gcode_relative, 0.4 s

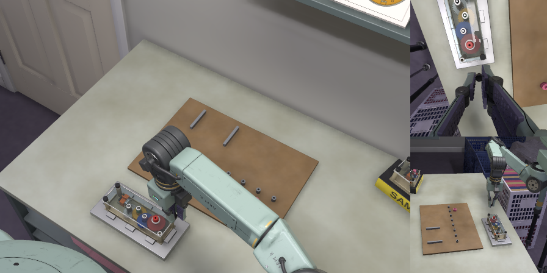R 525 140 129, 1 -1 -100, 100 -4 1, 9. Base. Camera 148 -277 1148, 46 40 -80, 66 -75 1

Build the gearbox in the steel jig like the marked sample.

G91 G1 X-29.2 Y13.6 Z-28.2 A0.0 B0.0 C0.0 S0.3
